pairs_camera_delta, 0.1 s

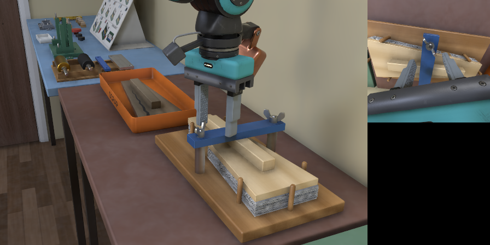R 56 1 700, 0 92 40, -70 -28 65, 56. Camera 389, 0 -92 -40

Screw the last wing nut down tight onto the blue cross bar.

position x=-25 y=+6 z=-10 rotation rx=+0.1 ry=+0.1 rz=+0.0
